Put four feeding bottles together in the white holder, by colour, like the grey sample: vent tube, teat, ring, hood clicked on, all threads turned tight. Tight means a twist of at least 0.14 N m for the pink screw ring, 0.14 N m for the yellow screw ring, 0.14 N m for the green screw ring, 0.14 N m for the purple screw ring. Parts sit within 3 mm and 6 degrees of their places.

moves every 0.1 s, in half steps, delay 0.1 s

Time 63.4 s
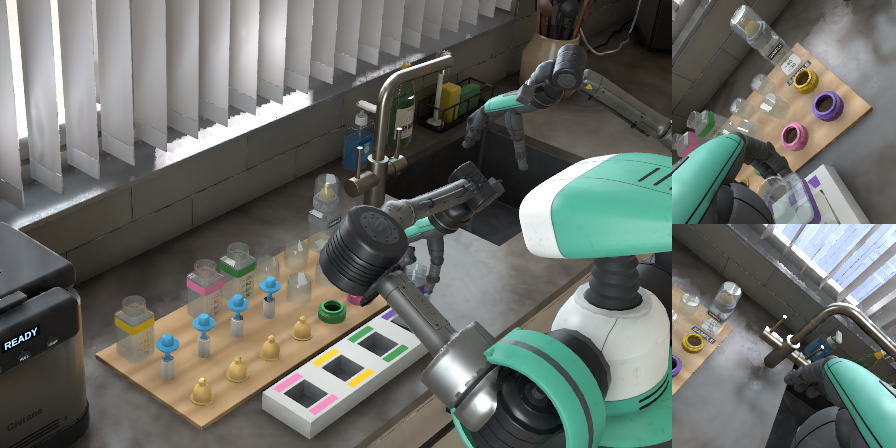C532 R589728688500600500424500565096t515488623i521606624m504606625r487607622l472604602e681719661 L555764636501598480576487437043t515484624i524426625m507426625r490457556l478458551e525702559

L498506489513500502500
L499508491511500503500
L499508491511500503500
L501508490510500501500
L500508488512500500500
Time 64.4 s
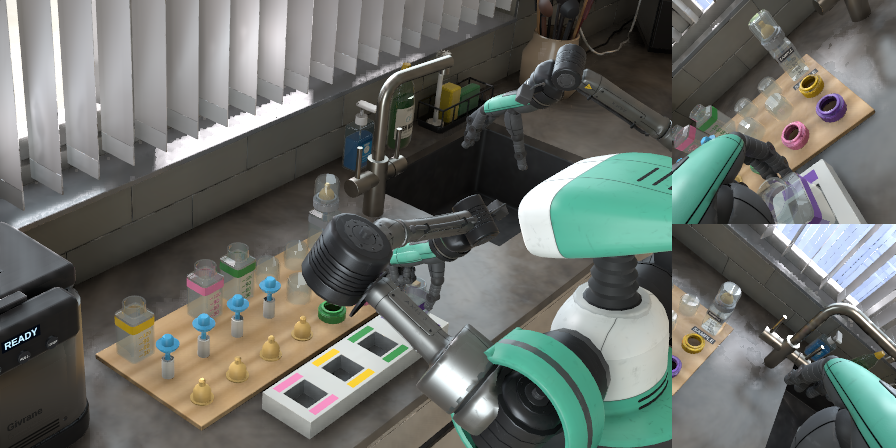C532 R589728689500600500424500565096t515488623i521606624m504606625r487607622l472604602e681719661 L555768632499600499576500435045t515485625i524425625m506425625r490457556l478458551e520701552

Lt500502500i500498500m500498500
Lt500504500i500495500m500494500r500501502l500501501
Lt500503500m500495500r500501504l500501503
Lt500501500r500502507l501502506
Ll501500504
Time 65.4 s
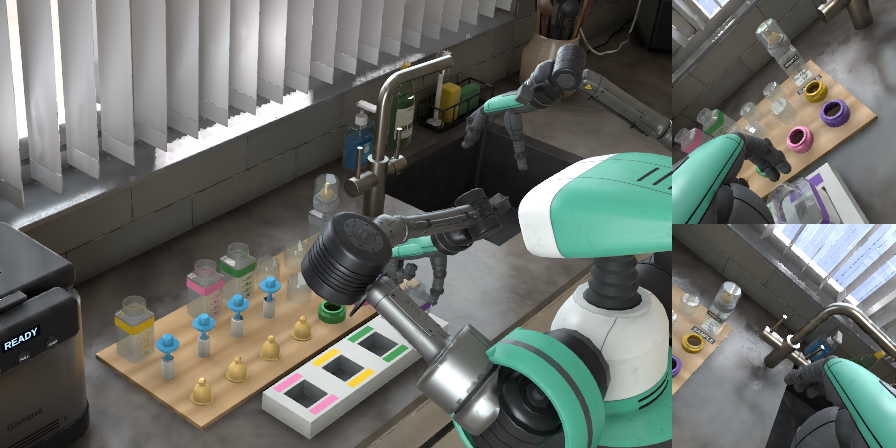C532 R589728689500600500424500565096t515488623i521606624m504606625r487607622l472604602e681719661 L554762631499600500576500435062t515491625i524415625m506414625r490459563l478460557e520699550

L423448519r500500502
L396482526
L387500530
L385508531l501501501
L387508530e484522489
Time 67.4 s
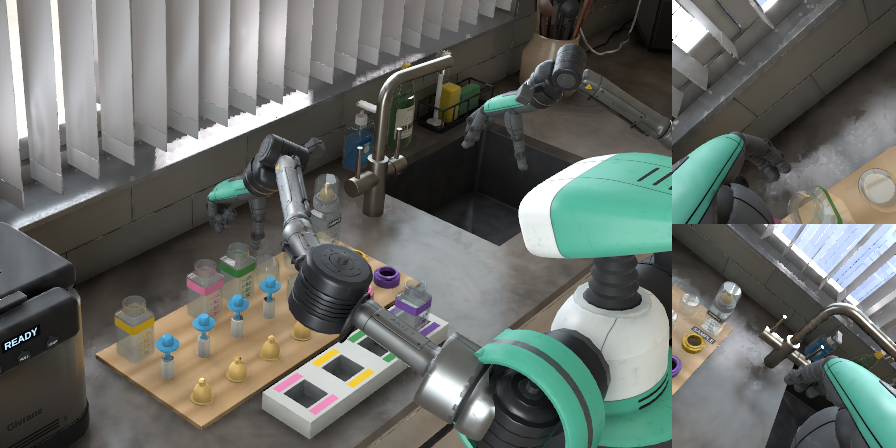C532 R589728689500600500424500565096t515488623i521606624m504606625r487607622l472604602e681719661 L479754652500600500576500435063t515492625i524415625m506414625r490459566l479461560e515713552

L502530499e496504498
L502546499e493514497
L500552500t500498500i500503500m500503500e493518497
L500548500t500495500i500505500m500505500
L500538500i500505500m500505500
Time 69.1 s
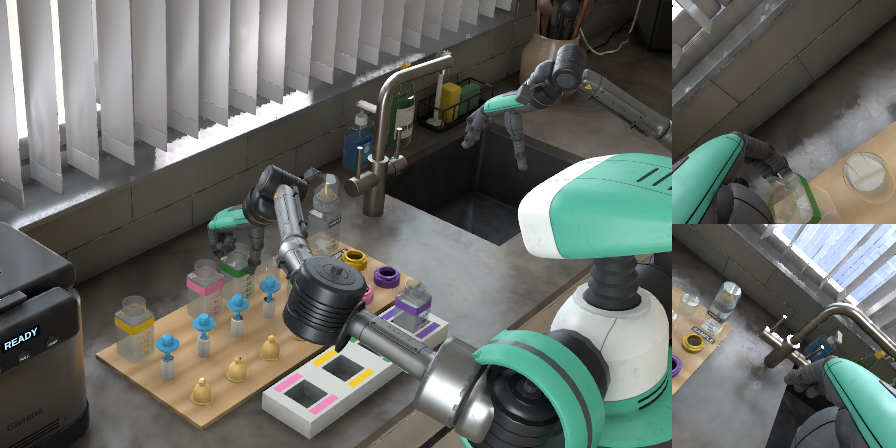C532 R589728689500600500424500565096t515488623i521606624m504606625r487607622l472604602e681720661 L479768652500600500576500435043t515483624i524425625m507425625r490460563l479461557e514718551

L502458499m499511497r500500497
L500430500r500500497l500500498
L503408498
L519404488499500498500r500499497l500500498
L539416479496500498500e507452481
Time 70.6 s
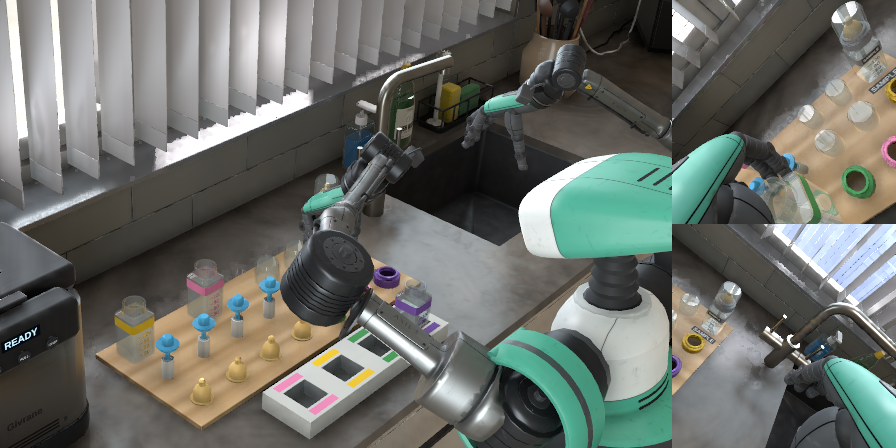C532 R589728689500600500424500565096t515488623i521606624m504606625r487607622l472604602e681720661 L521747628500599486576491436043t515483624i524426625m506426625r490458556l478458551e514698537

L583528456492500498500e506494506
L570548464492500498500e505500511
L543554478e501508513
L516544492t500478495
L503526498
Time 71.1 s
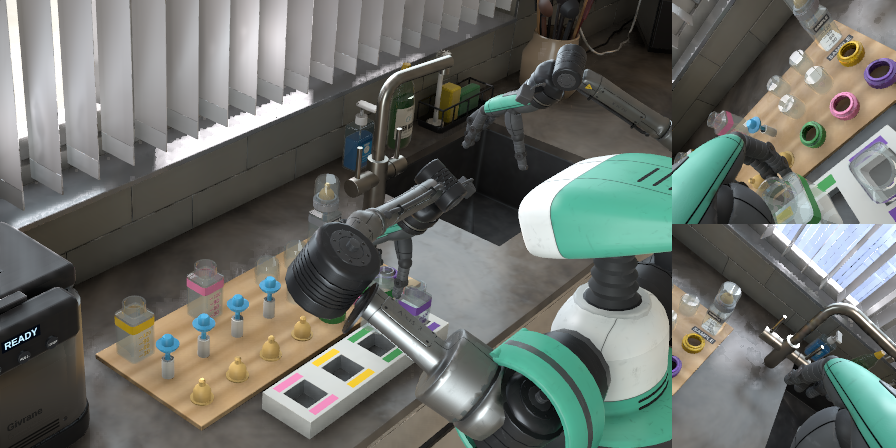C532 R589728688500600500424500565096t515488623i521606624m504606625r487607622l472604602e681720661 L540756617501598479576486437043t515483624i524426625m506426625r490458556l478458551e515697538

hold
hold
L500498500
hold
hold
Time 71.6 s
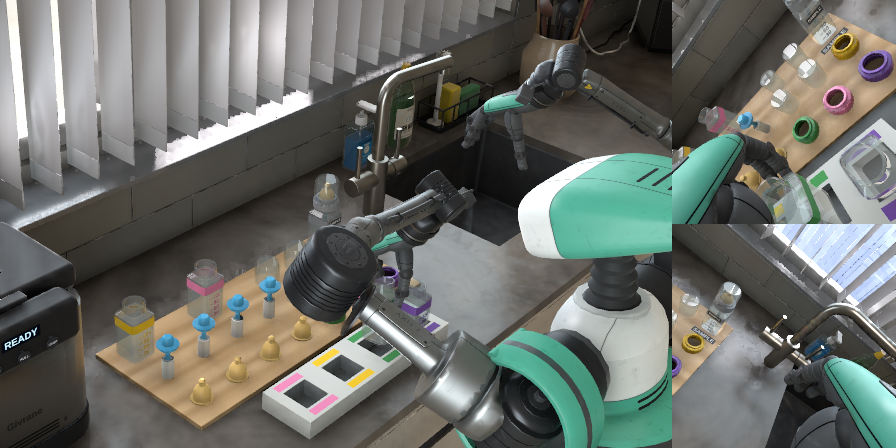C532 R589728689500600500424500565096t515488623i521606624m504606625r487607622l472604602e681720661 L540759617501598478576485437043t514483624i524426625m506425625r490458556l478458551e514698538

L500502500
L498506501498498501500
L499510503
L499510503498496501500t502479496
L499510503
L500510500
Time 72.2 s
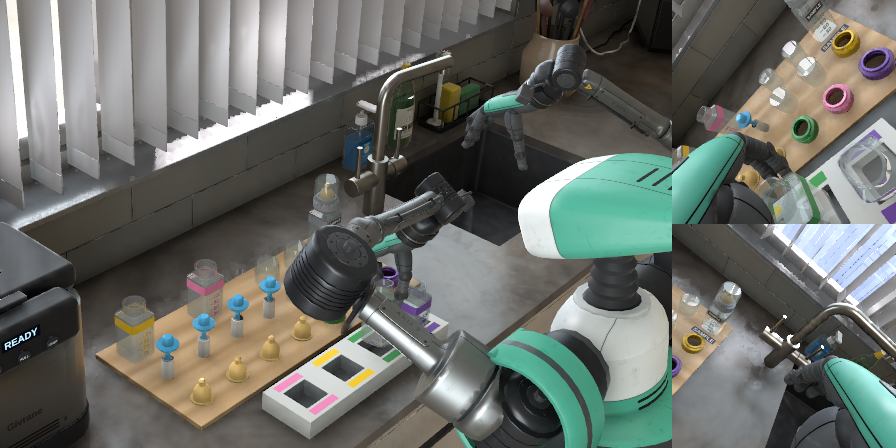C532 R589728689500600500424500565096t515488623i521606624m504606625r487607622l472604602e681720661 L540761618501597477577485438043t515483624i524426625m506425625r490458556l478458551e515699539

L500508500
L499504503
L500500507
L500500512
L500502512
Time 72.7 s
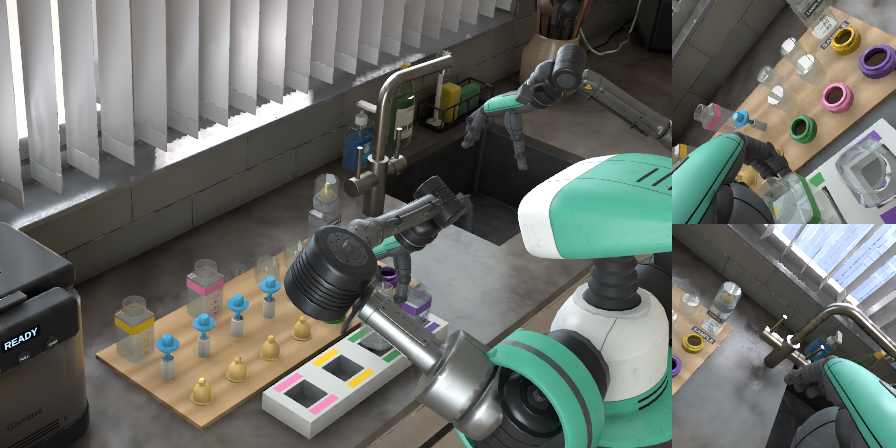C532 R589728688500600500424500565096t515488623i521606624m504606625r487607622l472604602e681720661 L540762618501597477578485439043t515483624i524426625m506426625r490458556l478458551e515700541

L500504507
L498506501504500500500
L500508496507500500500
L499510491510500501500
L499510491511500503500
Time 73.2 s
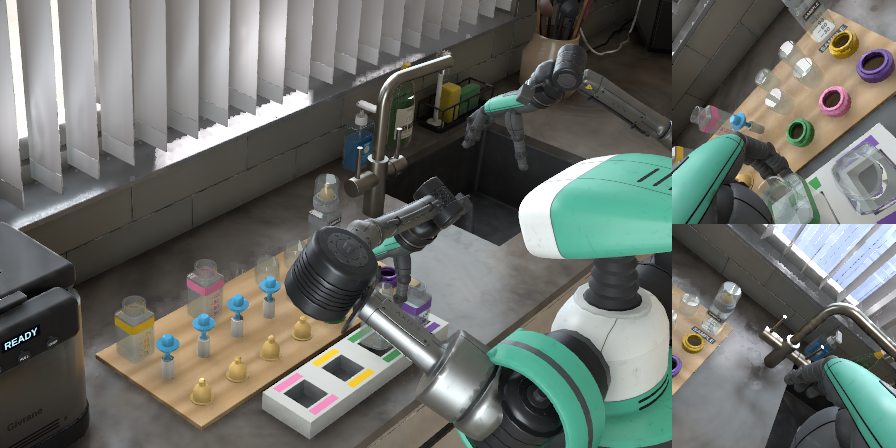C532 R589728688500600500424500565096t515488623i521606624m504606625r487607622l472604602e681720661 L540763619502598479578486439043t514484624i524426625m506426625r490458556l478458551e514700541

L499508491513500502500
L499506491511500503500
L500508488510500501500
L501508490512500500500
L498510489513500502500
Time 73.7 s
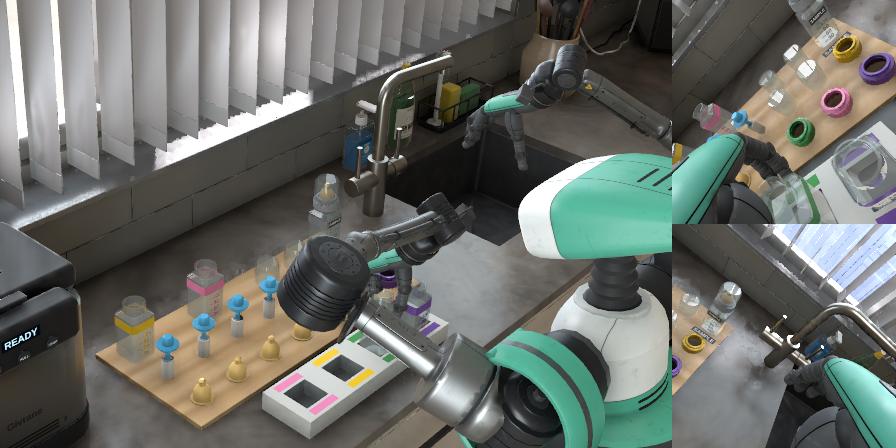C532 R589728688500600500424500565096t515488623i521606624m504606625r487607622l472604602e681720661 L540766617500599488578492437043t514484624i524426625m506426625r490458556l478458551e512701536

L500508488511500503500t503480497i499509499m500509498
L501508490510500501500t501491499i499504499m500504499
L500510493510500501500t500501500i500499500m499500500
L500510493507500500500m500499500
Lt499501500i500498500m500498500
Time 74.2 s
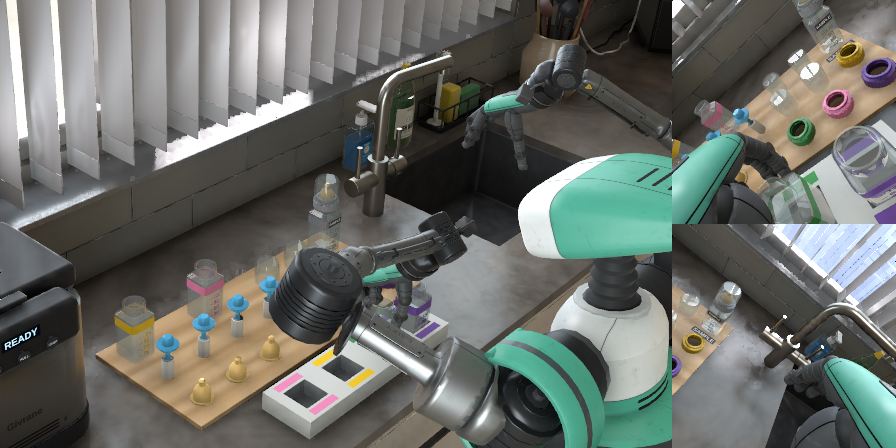C532 R589728689500600500424500565096t515488623i521606624m504606625r487607622l472604602e681720661 L540768615499600498577499437044t515485624i523425625m506425625r490458556l478458551e510703532

L501502497t500501500i500498500m500498500
Lt500503500i500496500m500496500
Lt500503500i500495500m500495500r500500503l500501504
Lt500502500r500501504l500501503
Lt501500500r500502507l501502506
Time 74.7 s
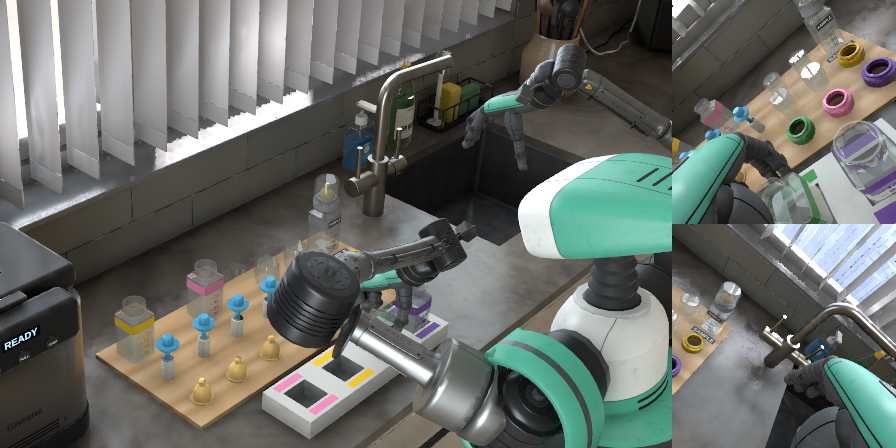C532 R589728689500600500424500565096t515488623i521606624m504606625r487607622l472604602e681720661 L540769615499600499577500437052t514488624i524421625m506421625r490458556l478459551e509703531

L500492500t501503500i500496500m500496500r500501504l501501503e504490500
L500472500t501504500i500495500m500495500r500499504l500500503
L498446501r500500502l500500502
L494418501t500502500r500500502
L476410507
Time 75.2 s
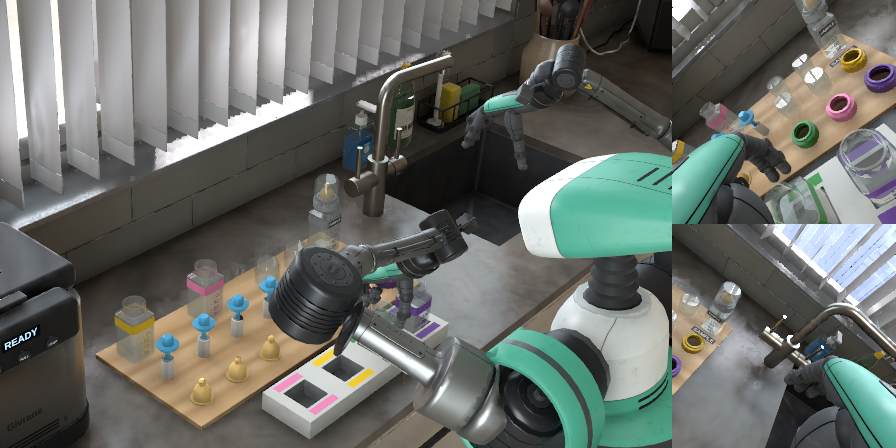C532 R589728689500600500424500565096t515488623i521606624m504606625r487607622l472604602e681720661 L540764615499600499577500437062t515492624i523415625m506414625r490458564l478460557e510701530

L441434518r500500501l501500501e500488474
L408470526r500501501e494504478
L392494531e488518484
L388506531r500501501l500501501e486526492
L388512531e488526500
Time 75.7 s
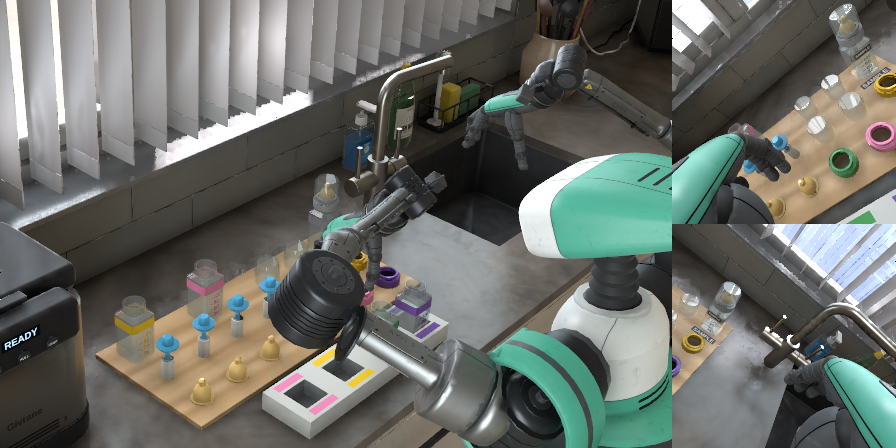C532 R589728689500600500424500565096t515488623i521606624m504606625r487607622l472604602e681719661 L523750620500600499577500437064t515492624i523414625m506414625r490460565l479460559e510699525

L389510533503502501500e490524504
L389510533e493522511
L389510533
L389510533
L391512532
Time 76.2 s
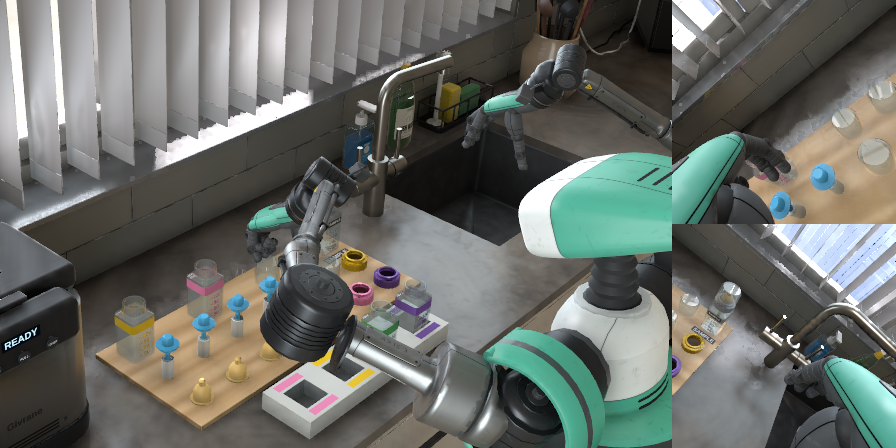C532 R589728689500600500424500565096t515488623i521606624m504606625r487607622l472604602e681719661 L495752628500600500577499436064t515492624i523414625m506414625r490460566l478461560e507706527

L393510533501502502500
L404508531
L428506523e508516540
L456504516e508506528
L481502507
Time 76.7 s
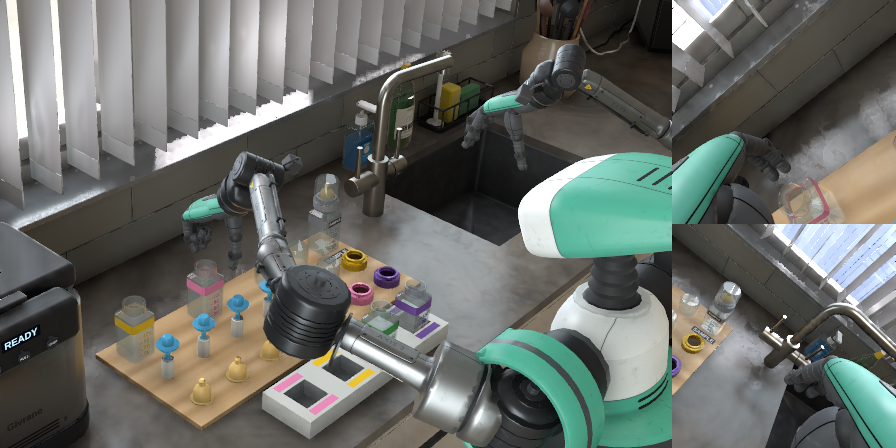C532 R589728689500600500424500565096t515488623i521606624m504606625r487607622l472604602e681720661 L469755636501600500576499435064t515492624i523414625m506414625r490460566l478461560e508712537

hold
hold
hold
L500514500
L499528498
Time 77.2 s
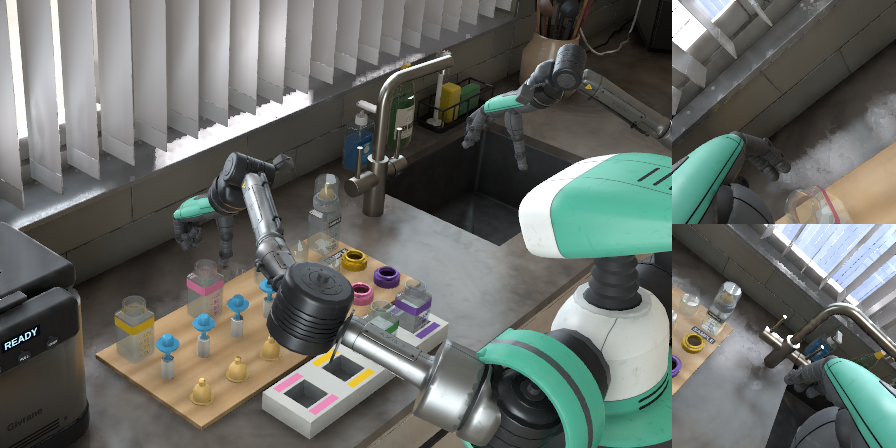C532 R589728688500600500424500565096t515488623i521606624m504606625r487607622l472604602e681719661 L467755637500600500576500435064t515492624i523414625m506414625r490460566l478461560e509712539

L499544498
L500550500t500497500i500503500m500503500
L500546500t500495500i500505500m500505500
L500534500i500505500
L502520499t500496500i500505500m500505500
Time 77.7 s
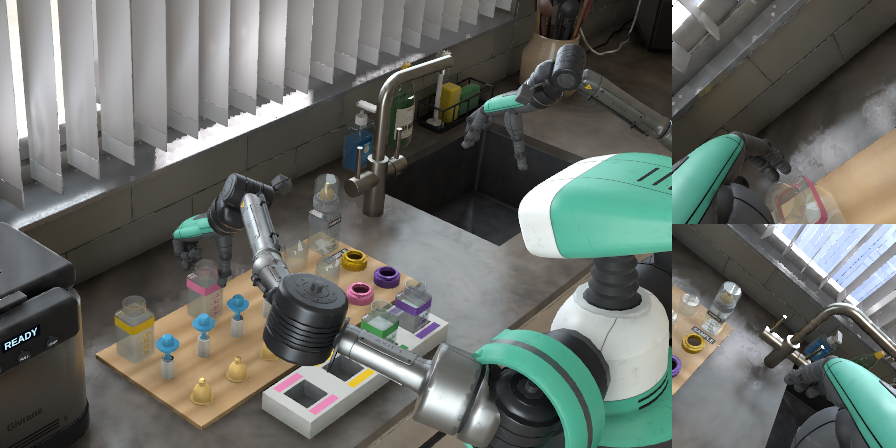C532 R589728689500600500424500565096t515488623i521606624m504606625r487607622l472604602e681720661 L466765637500600500576500435059t515490624i523417625m506416625r490460566l478461560e507717538

L502508499t500496500i500505500m500505500
L500502500t500496500i500505500m500505500
Lt500496500i500505500m501505500
Lt500496500i500505500m501505500
Lt500501500i501500500m500505500
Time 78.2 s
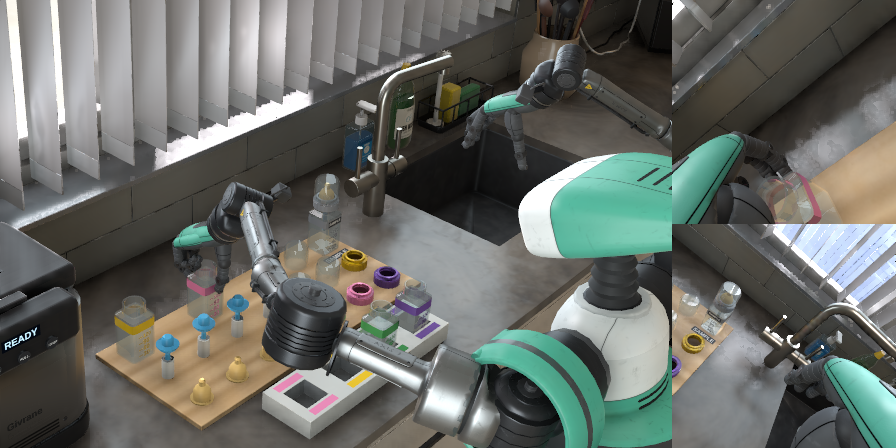C532 R589728689500600500424500565096t515488623i521606624m504606625r487607622l472604602e681719661 L466768637500600500576500435047t515485625i523424625m506423626r490460566l478461560e507718538

Lt500495499i500501499m500502499
Lt501487498i499505499m499504498r500499498l501499498
Lt501478496i499509498m500507497r500500497
Li499509499m500509497l501499497
L502496499t501480496i499511498m500511497r500500497
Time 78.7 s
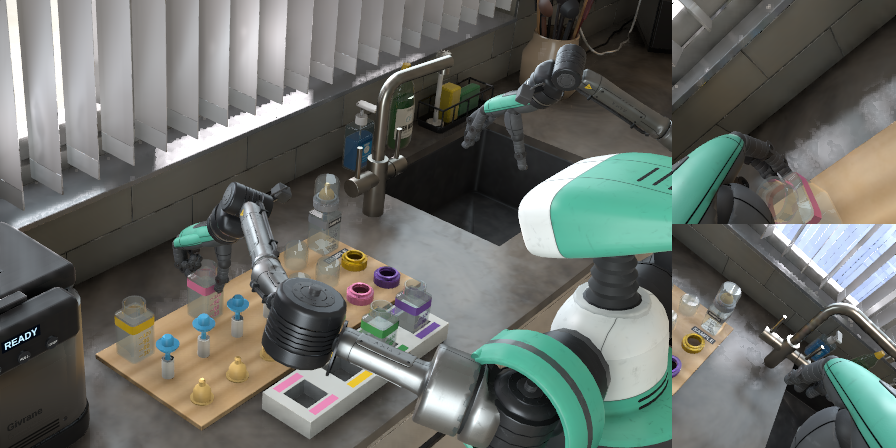C532 R589728689500600500424500565096t515488623i521606624m504606625r487607622l472604602e681720661 L466768637500600500576500435044t515483624i523425625m506425625r490460564l479461558e507718538

L502480499r500500497l501500498
L500458500l500500498
L500430500t502480496r500500497l500500498e509466504
L502410496
L514404484497500499500r500499497l500499498
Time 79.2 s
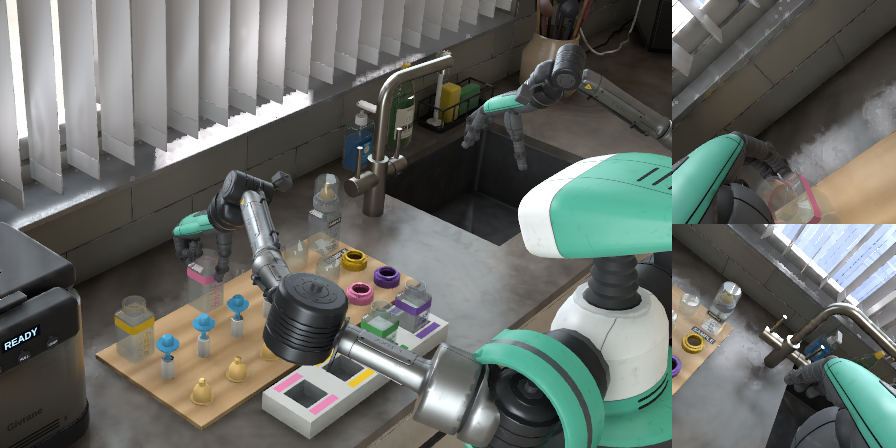C532 R589728689500600500424500565096t515488623i521606624m504606625r487607622l472604602e681720661 L467761637500600500576500435043t515483624i524425625m506425625r490460561l479460555e508715538

L529414468496500500500
L547450443493500500500
L560484426490500499500i499510499r500499498l500499498e490476422
L568506416489500497500e490482422
L570510415489500497500e492490423
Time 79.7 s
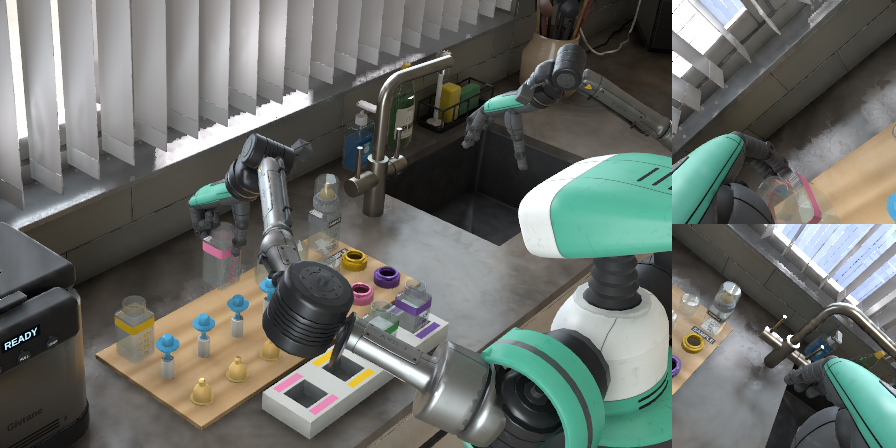C532 R589728689500600500424500565096t515488623i521606624m504606625r487607622l472604602e681720661 L475744626500600496576498435043t515483624i524425625m506425625r490459558l478459553e508706528

L570512415489500497500t501480496r500499499e496492429
L569510418489500497500
L571508417489500497500
L570510415489500497500
L570510415487500498500
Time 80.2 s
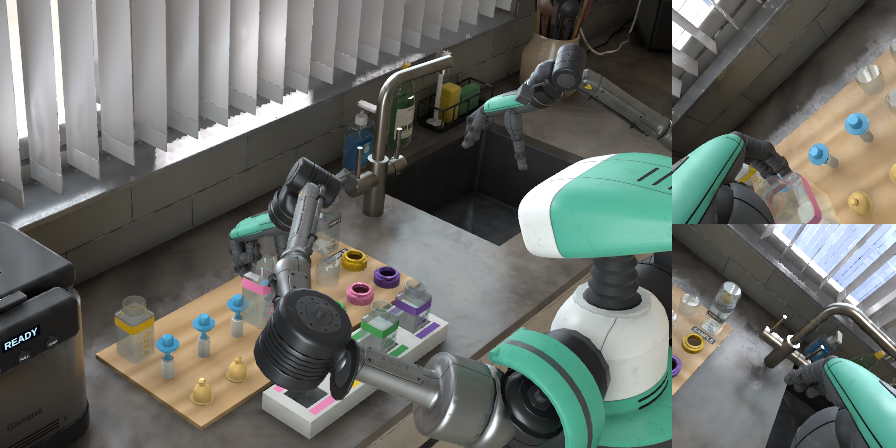C532 R589728689500600500424500565096t515488623i521606624m504606625r487607622l472604602e681720661 L493746604500599487576492436043t515483624i524425625m506425625r490458556l478458551e507704509

L569514418487500498500e508502448
L562532429489500497500e507506454
L549548442491500496500
L529554463
L512546485
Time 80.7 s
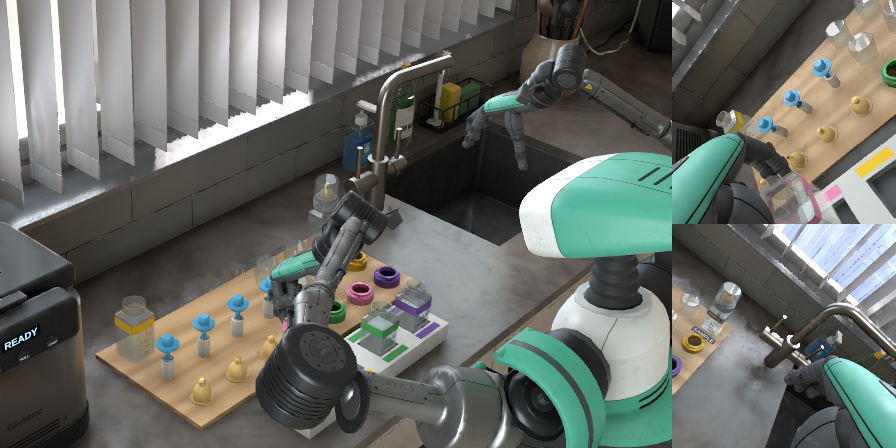C532 R589728688500600500424500565096t515488623i521606624m504606625r487607622l472604602e681719661 L509753585501598479576486437043t515483624i524425625m506425625r490458556l478458551e508707495

L503528498
hold
hold
hold
hold
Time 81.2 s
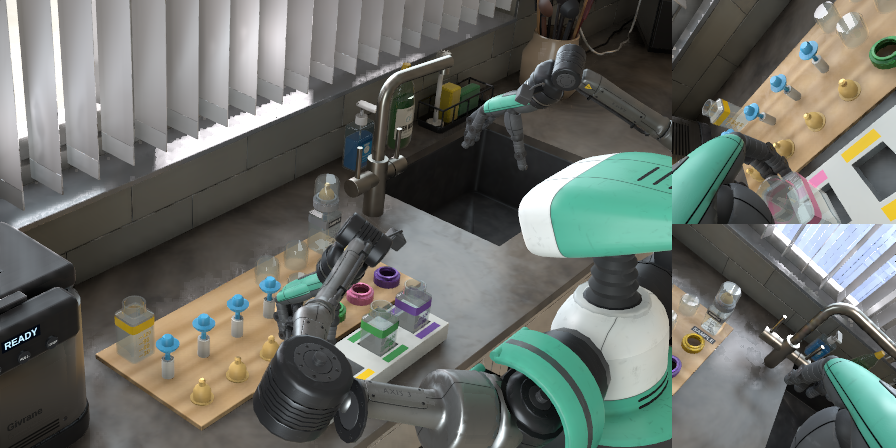C532 R589728689500600500424500565096t515488623i521606624m504606625r487607622l472604602e681719661 L511759583502597478576484437043t515483624i524425625m506425625r490458556l478458551e508709494

L500502500504500500500
L501504502506500499500
L501508502
L500508500
L500508500m499509498r499499500
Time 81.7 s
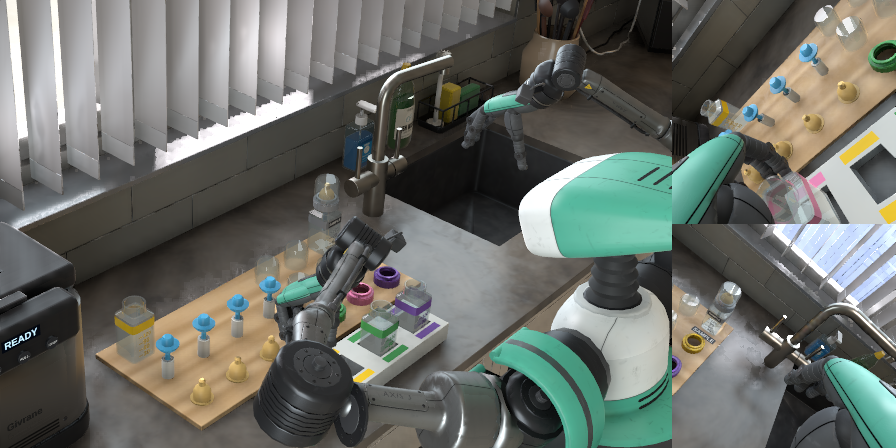C532 R589728688500600500424500565096t515488623i521606624m504606625r487607622l472604602e681719661 L511760583502598480576486436043t515483624i524425625m506425625r490458556l478458551e508710493

L499504503
L500502507
L500502512
L500502512
L500504507
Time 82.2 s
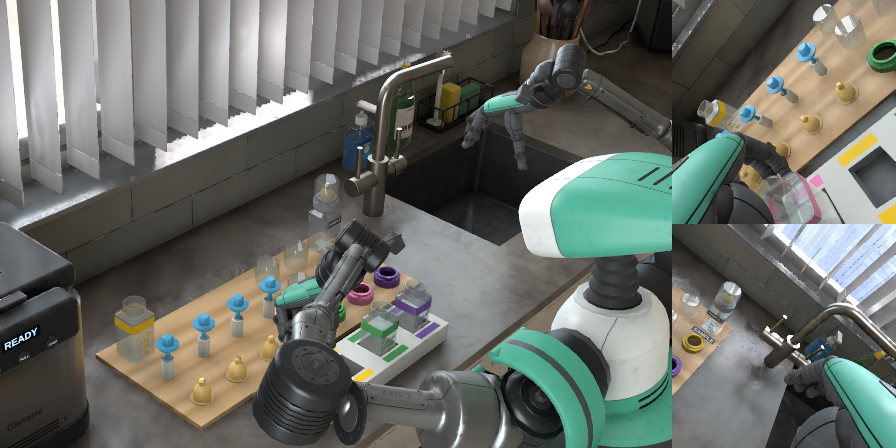C532 R589728688500600500424500565096t515488623i521606624m504606625r487607622l472604602e681719661 L511762585502598480576486437043t515483624i523425626m506425625r489457556l478458551e507710495

L499506503503500501500
L499510498507500500500
L500500500500500500500
hold
L498500504
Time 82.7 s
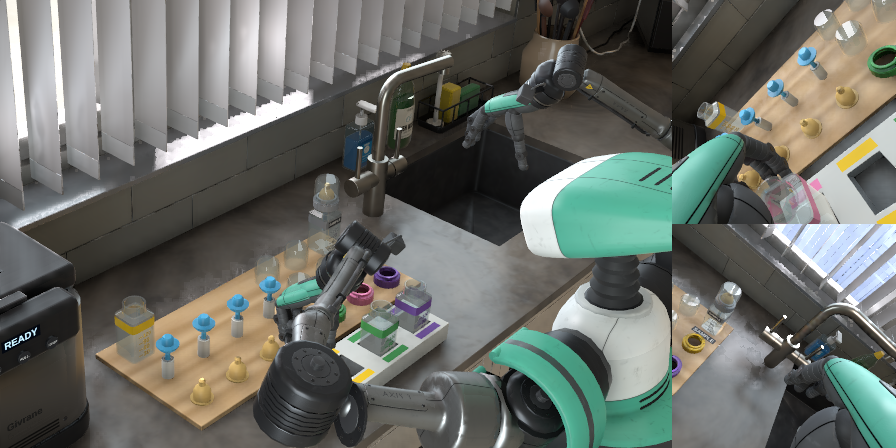C532 R589728688500600500424500565096t515488623i521606624m504606625r487607622l472604602e681719661 L511762585502598482576487436043t514484624i523426625m505426625r489457556l478458551e507711495

hold
hold
hold
L500498500
L501492497
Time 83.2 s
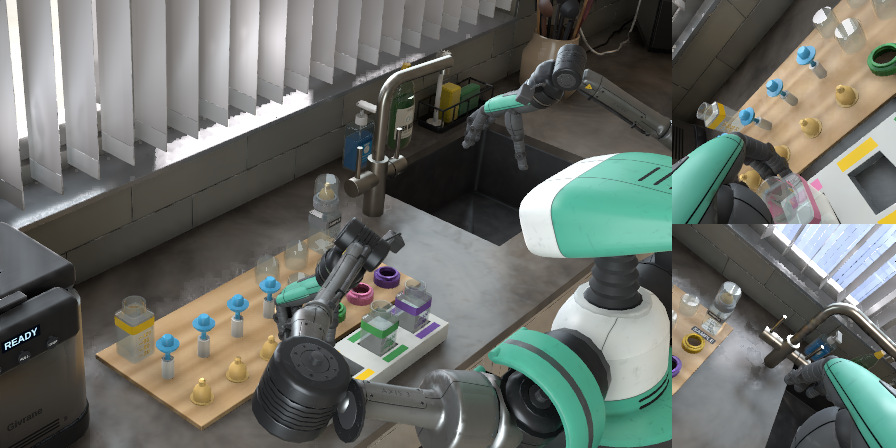C532 R589728688500600500424500565096t515488623i521606624m504606625r487607622l472604602e681719661 L511762586502598481576486437043t514484624i523426626m506426625r489457556l478458551e507710496

L501484494
L503480489
L501484486
L500492488
hold
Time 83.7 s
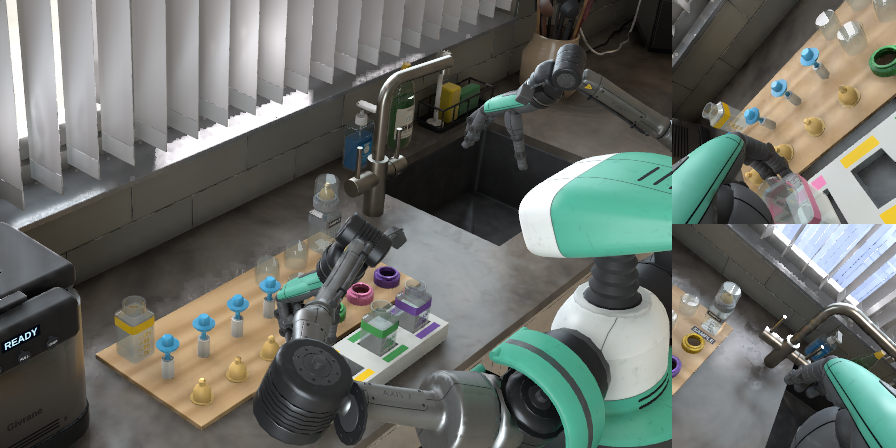C532 R589728689500600500424500565096t515488623i521606624m504606625r487607622l472604602e681719661 L511758584502598481576486436043t514484624i523426626m506426625r489457556l478458551e508710493

hold
hold
L501502502
L500506500502498499500
L498510501
L498510501
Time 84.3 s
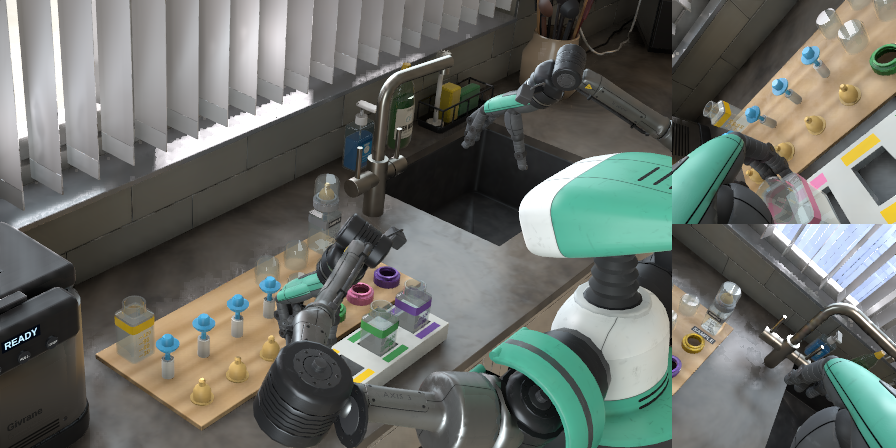C532 R589728689500600500424500565096t515488623i521606624m504606625r487607622l472604602e681719661 L511759583502598481576486437043t514484624i523426626m506426625r489457556l478458551e508710493

L498512501
L500512500
L500510500
hold
L500502504
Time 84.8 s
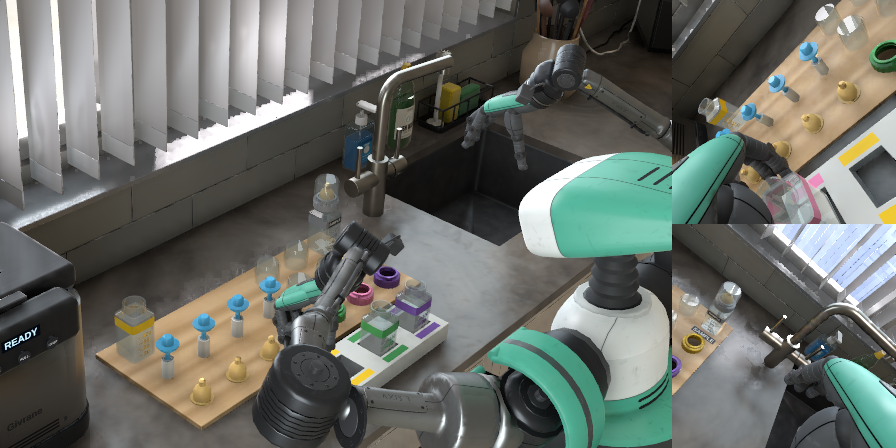C532 R589728689500600500424500565096t515488623i521606624m504606625r487607622l472604602e681719661 L511762584503598482576486437043t514484624i523426626m506426625r489457556l478458551e507712493

L499502510
L500502512
L499502510
L499504506
L498508501506500501500
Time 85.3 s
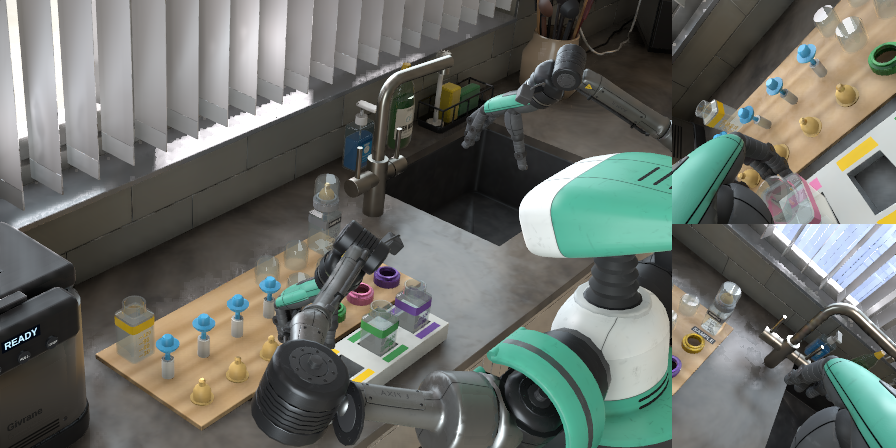C532 R589728688500600500424500565096t515488623i521606624m504606625r487607622l472604602e681719661 L511762585503598481576486437043t514484624i523426626m506426625r489457556l478458551e507711495

L500510496508500502500
L499510491510498501500
L499508491511500503500
L499508491513500502500
L499508491513500502500
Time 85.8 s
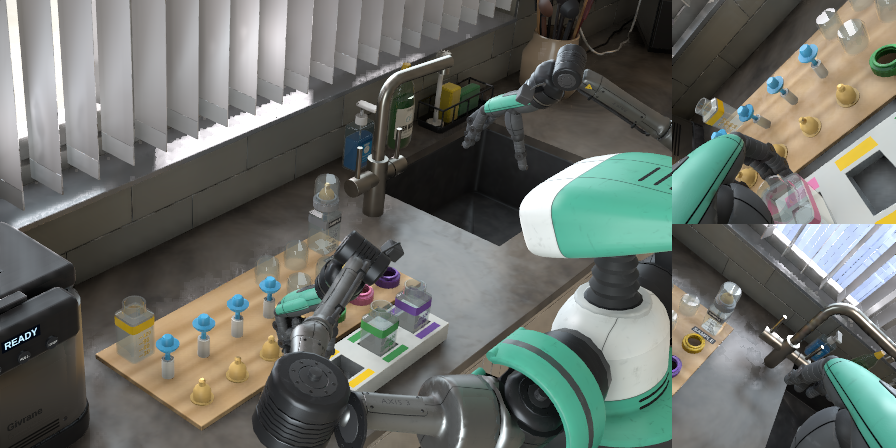C532 R589728688500600500424500565096t515488623i521606624m504606625r487607622l472604602e681719661 L511764584502599487577490437043t514484624i523426626m506426625r489457556l478458551e507714491

L500508488512500500500
L500508488511500503500
L499508491511500503500
L501508490510500501500t503482497i500508498m500507498
L499510491510500501500t501492499i500503499m500503499
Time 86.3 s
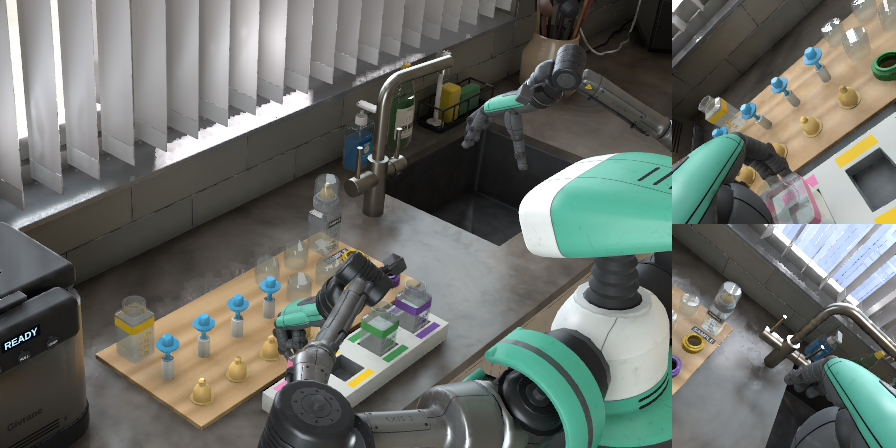C532 R589728688500600500424500565096t515488623i521606624m504606625r487607622l472604602e681719661 L511767582501600498577498436043t514484624i523426626m506426625r489457556l478458551e510719482

L499510491510500501500t500501500i500499500m500499500
L500508493507500500500m500499500
L501506494t499502500i500498500m500498500
Lt500502500i500498500m500498500
Lt500504500i500495500m500495500
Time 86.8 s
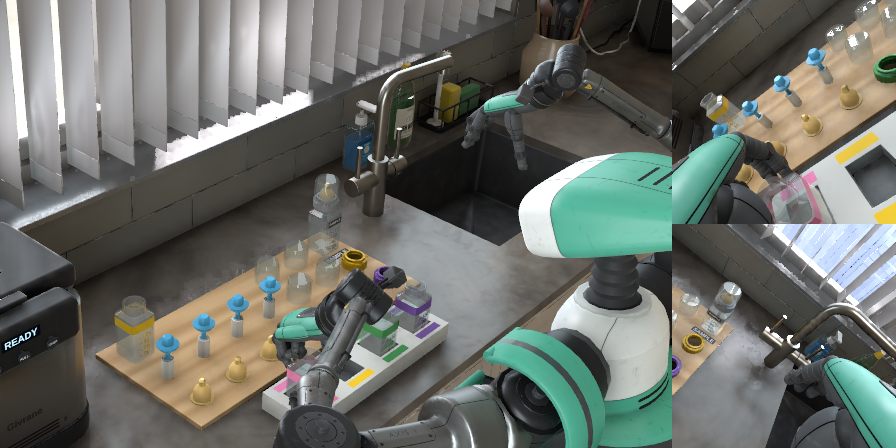C532 R589728688500600500424500565096t515488623i521606624m504606625r487607622l472604602e681719661 L511769580501600504577502436047t514486624i524424625m506424625r489457556l478458551e511721478

Lt500503500i500495500r500500503l500500503
Lt500501500r500500504l500501504
Lt501499500r501504505l501502506
L500490500t501503500i500495500m501495500r500502506
L500472500r500500503l501500502
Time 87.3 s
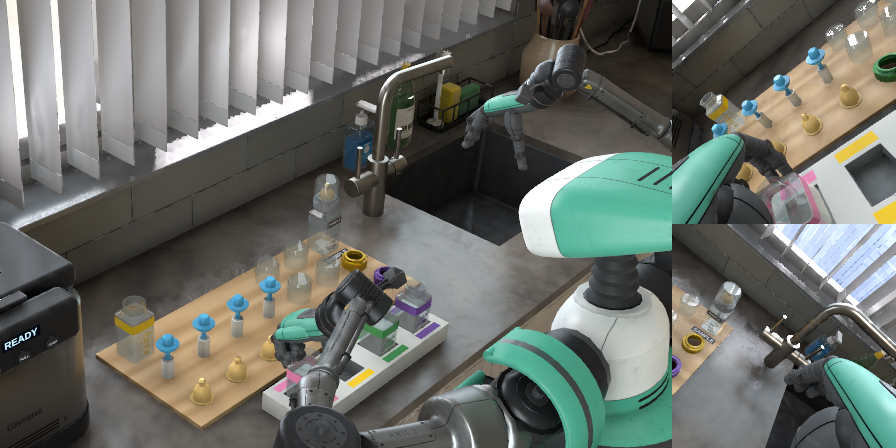C532 R589728688500600500424500565096t515488623i521606624m504606625r487607622l472604602e681719661 L511769580501600503577501436055t514489624i524419625m506419625r490458560l478460555e511721478

L498444501r500499503l500500502
L495416503m500498500r500500502e503470501
L476414510l500501502e502464511
L443438521
L412470533r500500501
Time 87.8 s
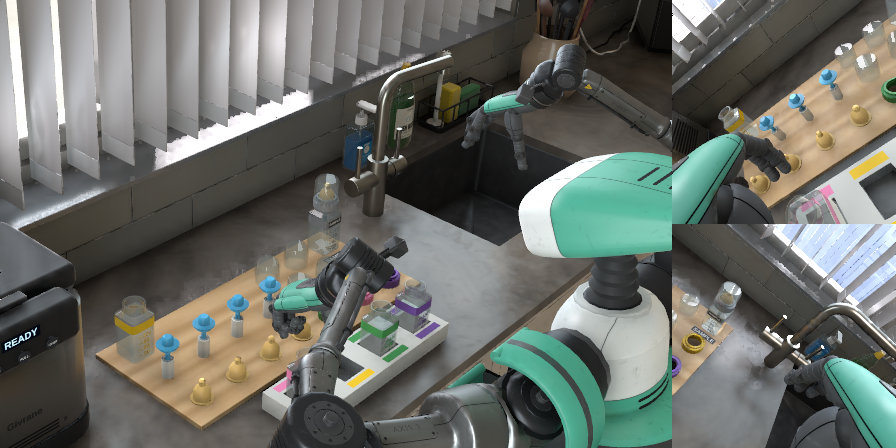C532 R589728688500600500424500565096t515488623i521606624m504606625r487607622l472604602e681719661 L509754581501600503577502436063t515492624i524415625m507414625r490459565l478460559e512716479

L398494540498500501500l501500500
L393506540
L393510540
L395512539499500503500e486490546
L395512539
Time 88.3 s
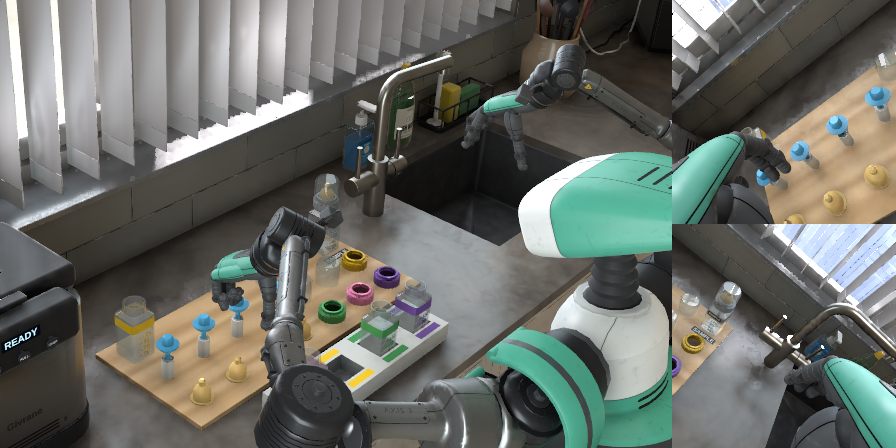C532 R589728689500600500424500565096t515488623i521606624m504606625r487607622l472604602e681719661 L484751591501600502577500436063t515492624i524415625m506414625r490459566l479461559e508714489

L393510540499500503500
L393512540
L396510541499500503500
L396510538499500503500
L411508534499500503500e494502574
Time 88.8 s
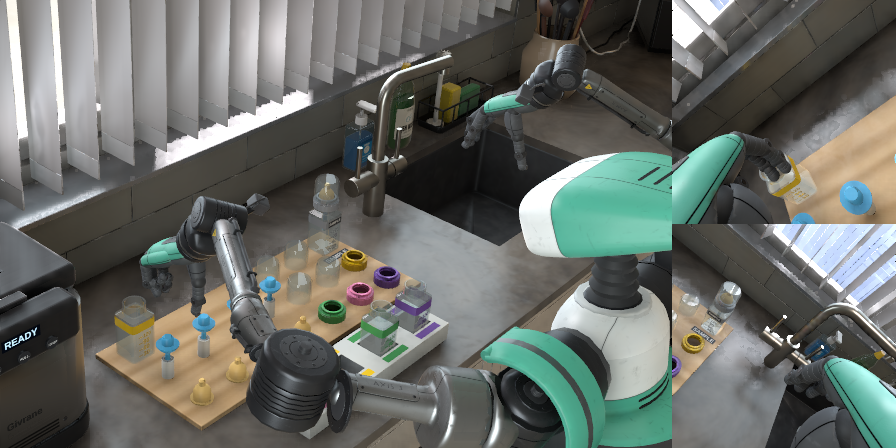C532 R589728689500600500424500565096t515488623i521606624m504606625r487607622l472604602e682719661 L457753601501600501576500435063t515492624i524415625m506414625r490459566l479461559e504713505

L433508525499500503500
L458504516
L481502507
L496500500
hold
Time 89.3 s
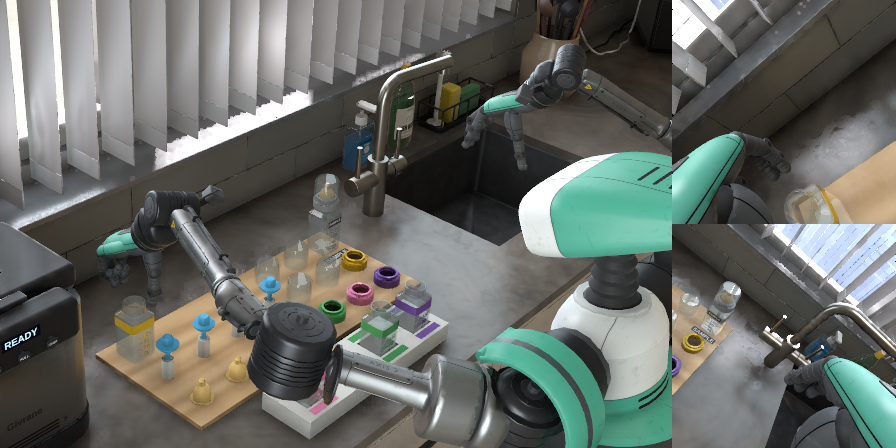C532 R589728689500600500424500565096t515488623i521606624m504606625r487607622l472604602e681719661 L442755608501600500576500435063t515492624i524415625m506414625r490459566l479461559e504715519

hold
hold
L498514501
L498528501
L500544500
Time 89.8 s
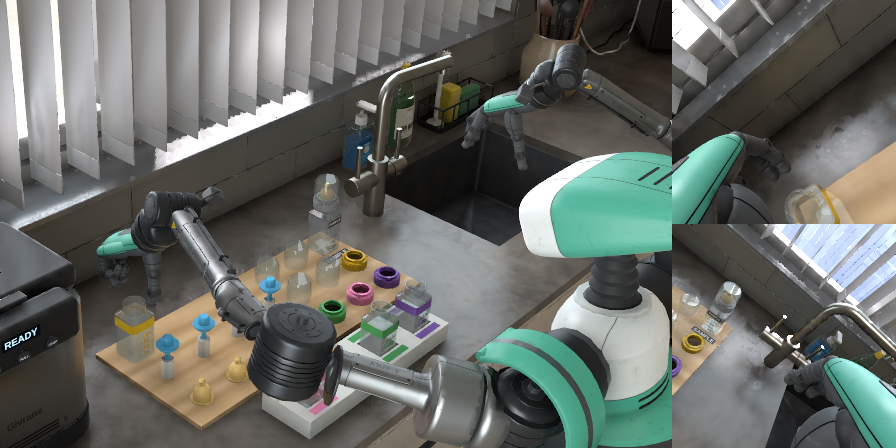C532 R589728689500600500424500565096t515488623i521606624m504606625r487607622l472604602e681719661 L441756607500600500576500435063t515492624i524415625m506414625r490459566l479461559e504715519

L500548500t500496500i500503500m500503500
L500546500t500494500i500505500m500505500
L500534500m500505500
L500520500t500495500i500505500m500505500
L500508500t500496500i500505500m500505500
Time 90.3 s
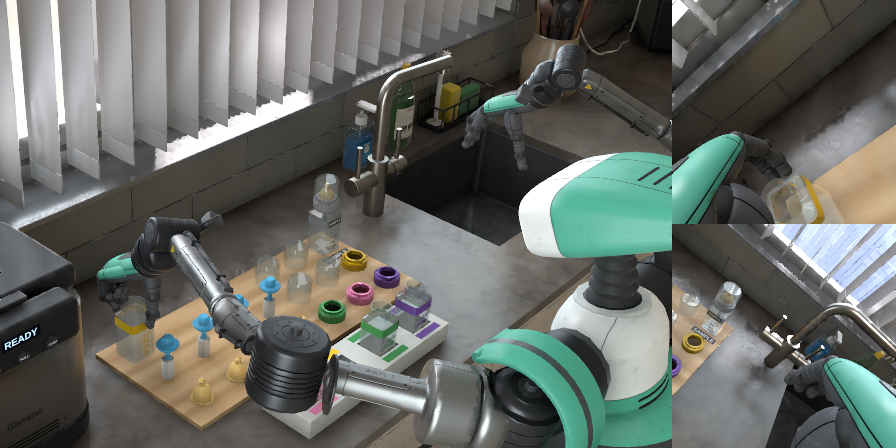C532 R589728689500600500424500565096t515488623i521606624m504606625r487607622l472604602e681719661 L441767608500600500576500435054t515487624i524419625m506418625r490459566l479461559e503719518

Lt500496500i500505500m500505500
L502502499t500496500i500505500m500505500
Lt500501500i500505500m500505500
Lt500497500i500502500m500502500
Lt501488498i499504499m500504498r500500498l500500498
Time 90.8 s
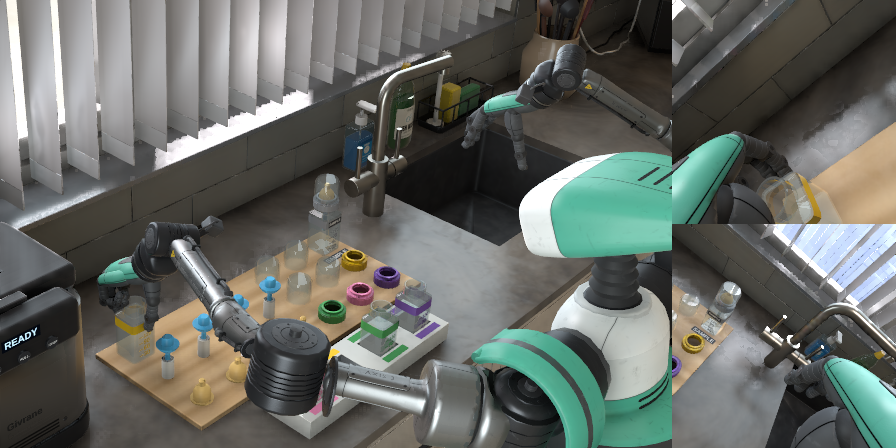C532 R589728689500600500424500565096t515488623i521606624m504606625r487607622l472604602e681719661 L441768608500600501576500435046t515485624i524424626m506424626r490459566l479461559e503720518

Lt501479497i499507499m500507498r500500497
Lt501479496i499509498m500508497l501500497
Lt501479496i499511498m499510497r500500497
L499496498r500500497l501499498
L500480500l500500498
